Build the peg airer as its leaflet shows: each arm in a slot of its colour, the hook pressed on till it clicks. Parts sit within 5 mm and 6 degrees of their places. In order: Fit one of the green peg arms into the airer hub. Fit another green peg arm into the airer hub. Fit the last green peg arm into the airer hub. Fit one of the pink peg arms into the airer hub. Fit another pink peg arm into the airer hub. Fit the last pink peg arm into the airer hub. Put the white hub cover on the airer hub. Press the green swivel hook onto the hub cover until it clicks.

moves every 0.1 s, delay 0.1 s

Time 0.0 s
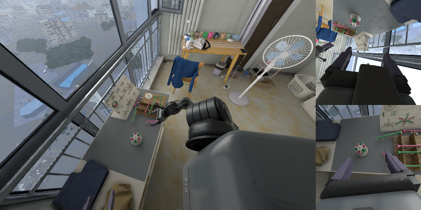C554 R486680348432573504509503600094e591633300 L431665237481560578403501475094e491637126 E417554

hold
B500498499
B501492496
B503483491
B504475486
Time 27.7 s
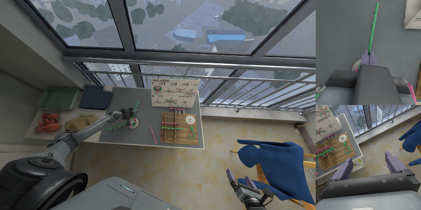C567 R613674216521573564594503466094e539627126 L444730328508592539598500480005e387632251 E522567

hold
L500501499
hold
hold
L500501500500500500523
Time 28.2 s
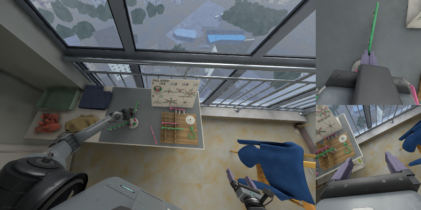C567 R613674216521573564594503466094e539627126 L444733328508592539598500480005e388633252 E522567

hold
hold
hold
hold
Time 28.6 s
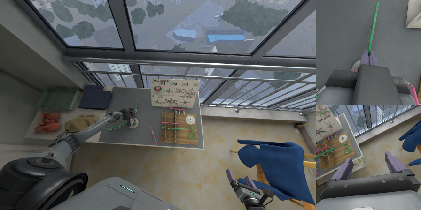C567 R613674216521573564594503466094e539627126 L444733328508592539598500480013e388633252 E522567

hold
hold
hold
L500498500e497498503
L500491500
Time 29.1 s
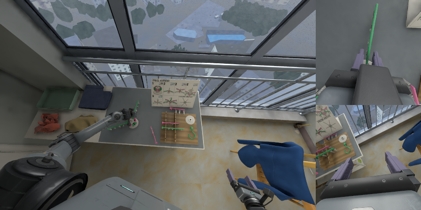C567 R613674216521573564594503466094e539627126 L444733328508592539598500480028e388633252 E522567

L500481500
L501472499500501500500
L505466498500503500500
L512467496500506500500
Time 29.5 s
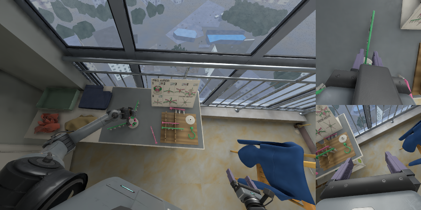C567 R613673216521573564594503466094e539627126 L444725327509592539598500479028e384630252 E522567

L519473492500510500500
L527481488500514500500
L533488486500516500500
L537492485500518500500
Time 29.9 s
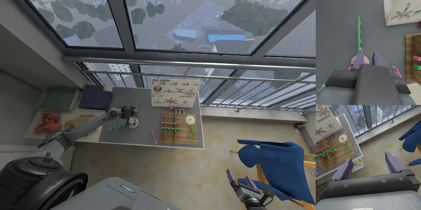C567 R613674216521573564594503466094e540627126 L454712323515592537593500462028e381628252 E522567

L538494484500519500500e510503510
L537495485500518500500e511503511
L536496485500518500500
L536497484500518500500
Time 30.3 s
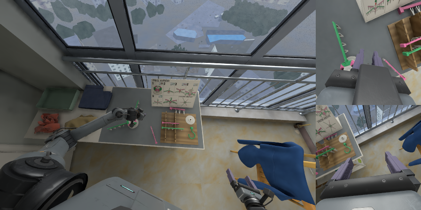C567 R613674216521573564594503466094e539627126 L471710316525592532579500438028e385629256 E522567

L536498483500519500500
L536499483499519500500
L536500484499518499500
L536501484500518499500
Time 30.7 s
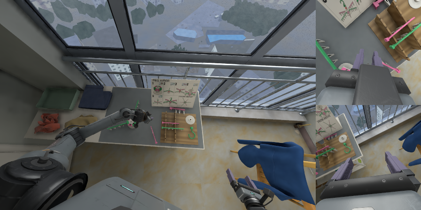C567 R613674216521573564594503465094e539627126 L487709309533592523558500418028e393632260 E522567

L536503483500518500500
L536504483500518500500
L536504484500518500500
L535505483500519500500
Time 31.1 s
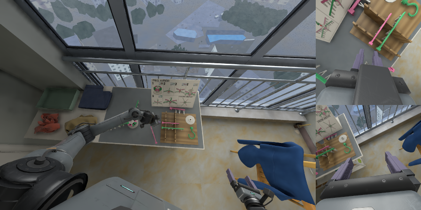C567 R613674216521573564594503465094e539627126 L501710303538591515536500407028e403635264 E522567

L535506483500519500500
L533508484500517500500
L530511485500516500500
L523516489500512500500
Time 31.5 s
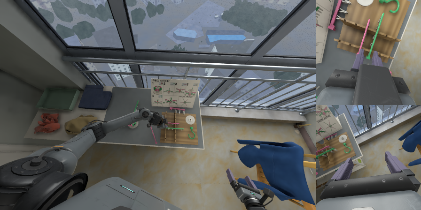C567 R613674216521573564594503465094e539627126 L518714294540592503506500400028e416637268 E522567

L516518492500508499500
L508517496500505500500
L503515498
L501508500
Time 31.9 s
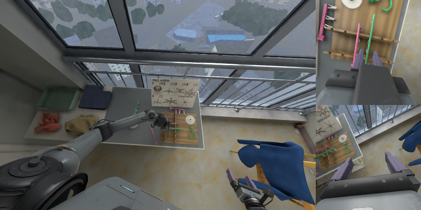C567 R613674216521573564594503465094e539627126 L524721292540592498494500400028e425638269 E522567

hold
hold
hold
hold
L500507500
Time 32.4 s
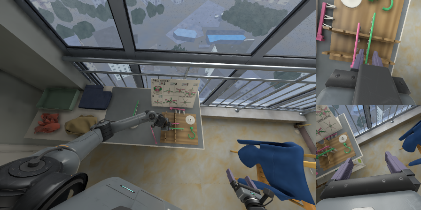C567 R613674216521573564594503466094e539627126 L524722291540591498494500400028e426638269 E522567

L500513500
L500517499
L500518499
L500516499
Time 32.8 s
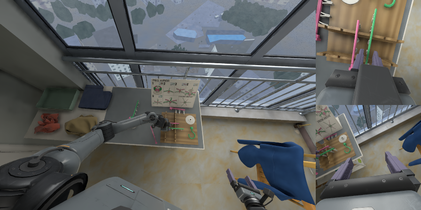C567 R613674216521573564594503466094e539627126 L524727291540591498494500400028e428638268 E522567

L501511500
L500505501
hold
hold
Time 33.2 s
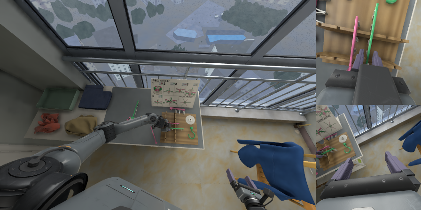C567 R613674216521573564594503466094e539627126 L524732291540592498494500400028e430639268 E522567

L500500500500500500472
hold
hold
L500500500
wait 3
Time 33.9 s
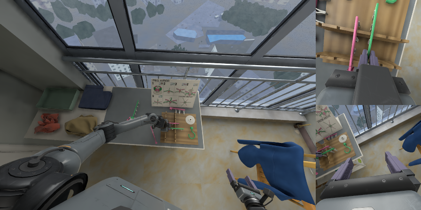C567 R613674216521573564594503466094e539627126 L524732291540591498494500400011e430639268 E522567

hold
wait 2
L500492500
L500482500
L499471501
